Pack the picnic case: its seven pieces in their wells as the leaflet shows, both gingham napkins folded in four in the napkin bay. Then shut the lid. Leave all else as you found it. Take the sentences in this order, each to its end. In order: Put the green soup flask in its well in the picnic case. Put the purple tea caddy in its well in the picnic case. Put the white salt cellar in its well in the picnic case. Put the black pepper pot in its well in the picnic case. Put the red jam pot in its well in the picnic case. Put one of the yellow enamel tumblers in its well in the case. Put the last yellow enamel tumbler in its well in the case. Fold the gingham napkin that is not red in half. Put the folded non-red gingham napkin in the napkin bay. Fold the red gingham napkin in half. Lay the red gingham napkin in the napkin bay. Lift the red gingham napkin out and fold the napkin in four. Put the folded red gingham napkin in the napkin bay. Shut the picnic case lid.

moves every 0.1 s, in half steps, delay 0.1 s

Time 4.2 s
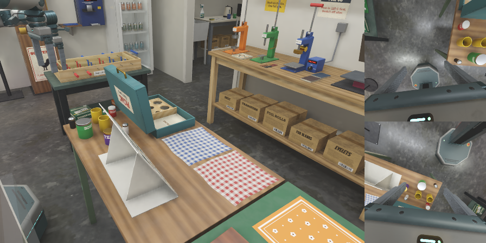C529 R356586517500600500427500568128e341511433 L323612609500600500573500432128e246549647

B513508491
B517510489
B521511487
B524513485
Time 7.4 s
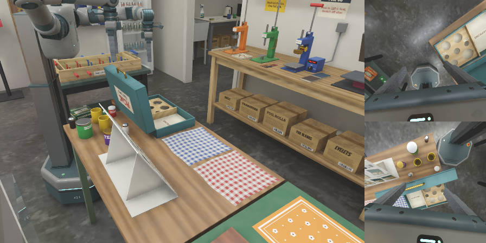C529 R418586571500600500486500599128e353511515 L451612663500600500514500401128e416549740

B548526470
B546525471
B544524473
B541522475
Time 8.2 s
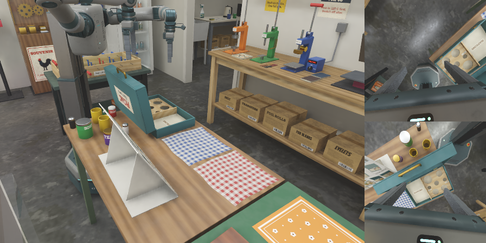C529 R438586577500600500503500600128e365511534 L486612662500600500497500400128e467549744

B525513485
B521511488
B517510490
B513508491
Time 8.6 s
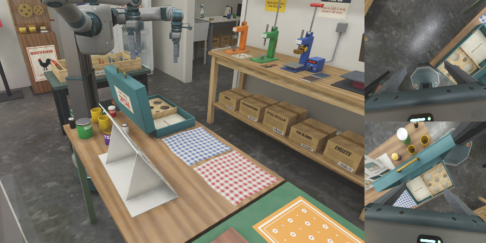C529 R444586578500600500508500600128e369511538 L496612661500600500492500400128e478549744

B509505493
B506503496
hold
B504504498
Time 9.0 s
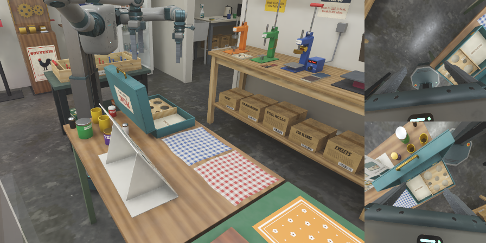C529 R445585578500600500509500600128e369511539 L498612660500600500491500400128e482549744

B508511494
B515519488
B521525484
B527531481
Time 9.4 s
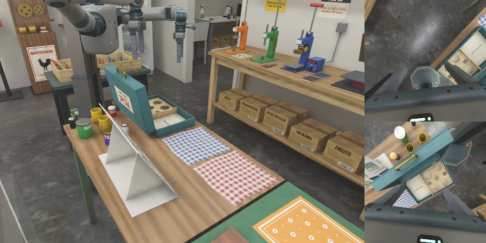C529 R446586579500600500511500599128e371510543 L501612660500600500489500401128e487549745

B532537477
L498498501 B536542474
B540546471
B543549469
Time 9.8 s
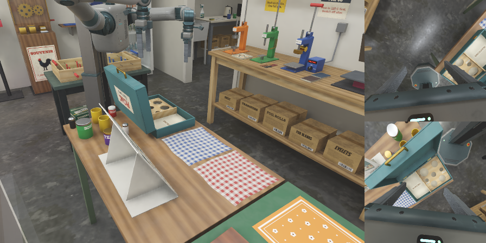C529 R454586588500600500518500598128e376510556 L514612665500600500482500402128e505549750

B544551468
B545552467
B546552467
B545551468
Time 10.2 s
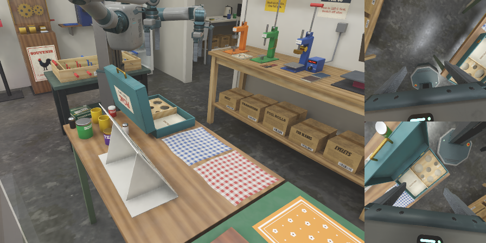C529 R464586598500600500527500596128e383511574 L532612670500600500473500404128e530549755

B543549469
B541547470
B538543472
B533538476
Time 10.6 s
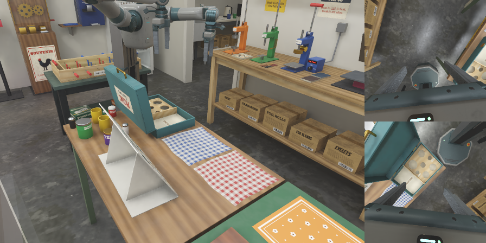C529 R475586607500600500536500593128e392511590 L549612672500600500464500407128e556549757

B528533480
B523527483
B517521487
B511514492
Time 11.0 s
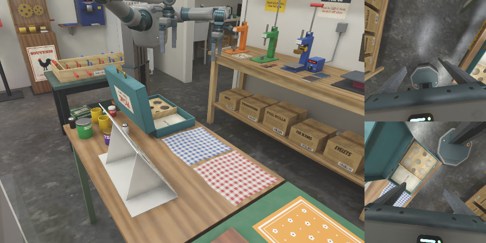C529 R484585613500600500543500590128e400511603 L563612672500600500457500410128e576549756

B505506496
hold
hold
hold
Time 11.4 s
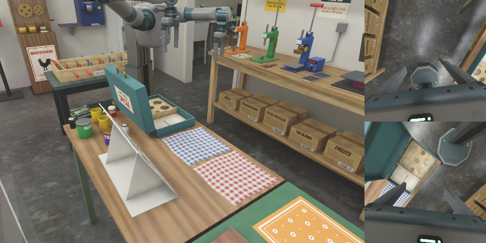C529 R485586614500600500544500590128e401511604 L564612672500600500456500410128e578549756

hold
hold
R482506491500508500478 L500498504
R458512473499518498500
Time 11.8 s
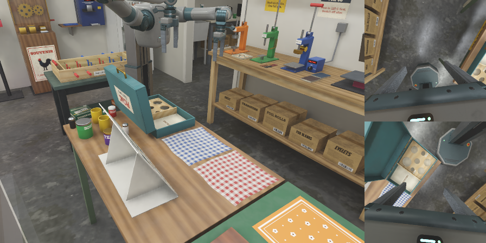C529 R485586614500600500544500590127e400511604 L564612672500600500456500410128e578549757

R443514461498524496500
R441510460498524496500
R443508461496522497500e450604484
R450506464497522499500e462604485
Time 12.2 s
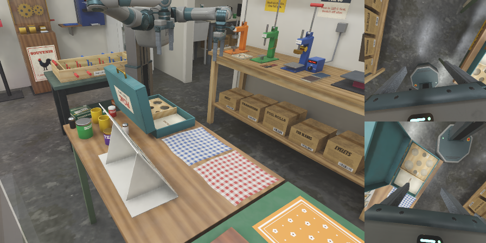C529 R476588607502600500556499583106e389528601 L564612672500600500456500410128e578549756

R456502468496520500500e468578493
R458500472496518500500e467530509
R457498474496516500500e458484524
R456498472497516499500e454462533
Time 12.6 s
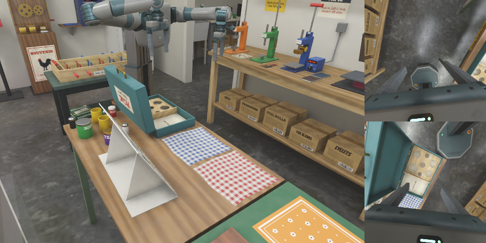C529 R470589601503600498564499577106e384538601 L564612672500600500456500410128e578549757

R450496471497518499500e454456538
R434494454497526499500e445446551
R413492440498536501500
R397490429500542500500
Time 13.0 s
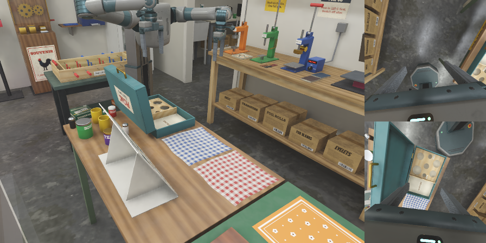C529 R459589594504600496574500567106e371526612 L564612672500600500456500410128e578549757

R393488429501544502500
R392488428501542502500
R393490429504542503500
R394492431504542505500
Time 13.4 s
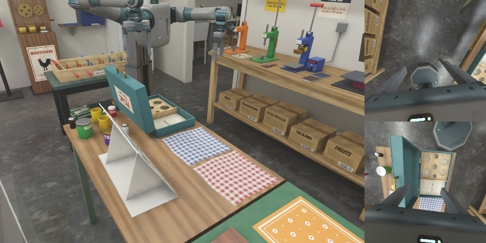C529 R443587582503600497588499548106e364521620 L564612672500600500456500410128e578549757

R394494431506544504500
R394498431506544504500
R394506431506542504500
R394516431504542505500
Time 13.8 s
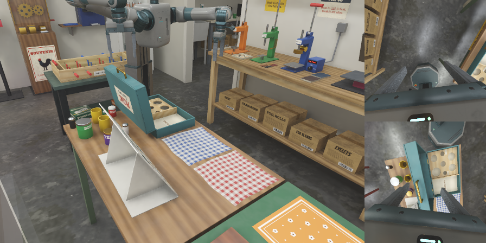C529 R422587568501600501598499519106e359518626 L564612672500600500456500410128e578549757

R399530433504542503500
R407548436501540502500
R417566438496536502500
R428582442493532503500
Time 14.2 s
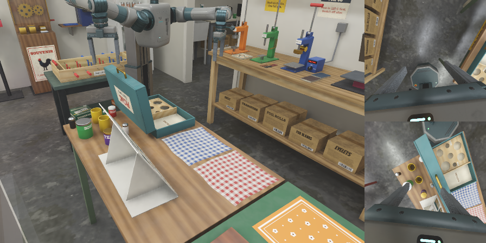C529 R406592557501600504600499497106e358520626 L564612672500600500456500410128e578549757

R435594447490530503500
R444602453490528503500
R449608458490526503500
R452610461493526503500
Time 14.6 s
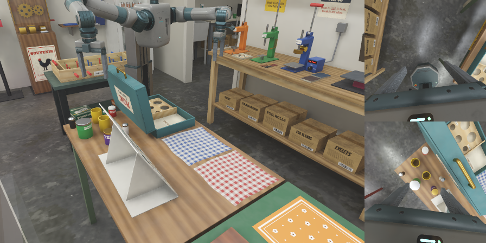C529 R393610546500600500597499476106e358526622 L564612672500600500456500410128e578549757

R453612463495526503500
R452612465498528501500
R453612467500528500500
R452610470502530499500
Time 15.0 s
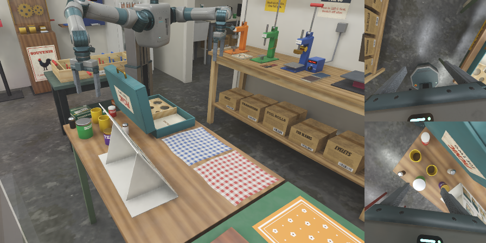C529 R385628539499600498592500462106e360532618 L564612672500600500456500410128e578549757

R456606472502530499500
R466590481502526499500
R479568488500518500500
R489538496
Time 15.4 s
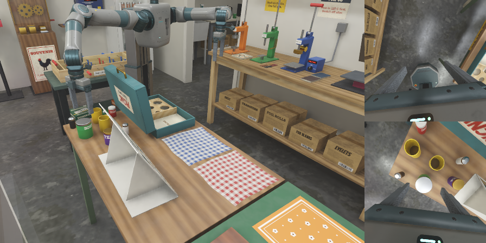C529 R377648534500600500584500446106e366543611 L564612672500600500456500410128e578549757

hold
hold
hold
hold
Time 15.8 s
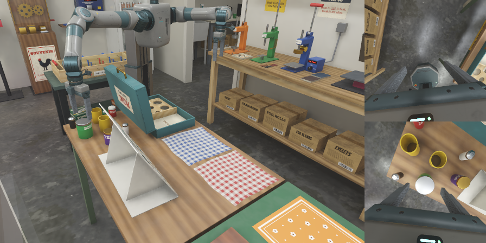C529 R376653533500600500582500443106e368545609 L564612672500600500456500410128e578549757

R498522501500502500500
R496546500
R496562500
R496560500
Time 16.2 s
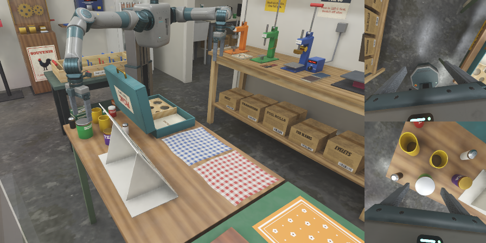C529 R376656533500600500581500442106e369547608 L564612672500600500456500410128e578549757

R498550501
R499536503
R499520503
hold
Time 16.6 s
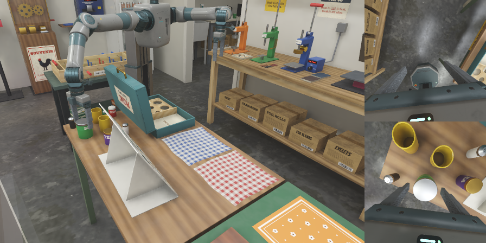C529 R375666533500600500581500442106e373552605 L564612672500600500456500410128e578549757

hold
hold
R500496504500500500460
R500496504500500500460
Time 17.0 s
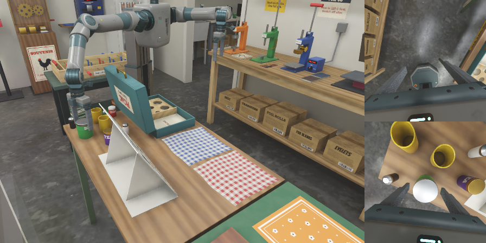C529 R375668533500600500581500442106e373553605 L564612672500600500456500410128e578549757

R499496503500500500460
R499498503500500500460
R501494502500500500490
R501482502500500500490
R502464504500500500490
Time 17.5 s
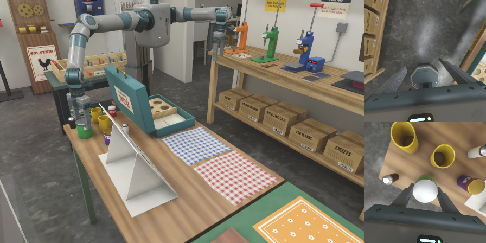C529 R375667533500600500581500442075e373553605 L564612672500600500456500410128e578549757

R504434509e475476517
R511406515
R520382519500502500500
R526372523
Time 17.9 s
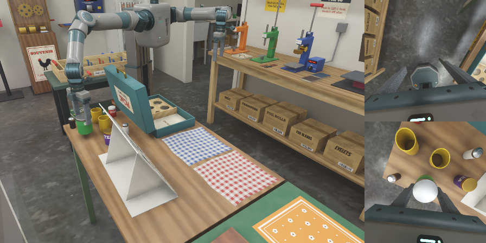C529 R376658533500600500581500442075e369548608 L564612672500600500456500410128e578549757

R532368525501502497500
R534370528
R536370529503502496500
R540372532e484456527
